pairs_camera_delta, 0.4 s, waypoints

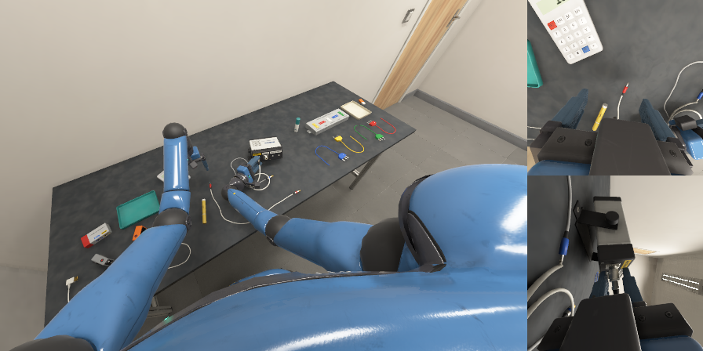R -30 -74 895, 54 -67 50, -28 -71 -65, 28. L -314 -21 807, 0 58 82, 90 -35 25, 94. Camera 771, 0 -58 -82

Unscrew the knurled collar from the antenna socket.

R: position x=+1 y=+1 z=+0 rotation rx=-3.1 ry=-11.4 rz=+13.8 | L: position x=+0 y=+0 z=+0
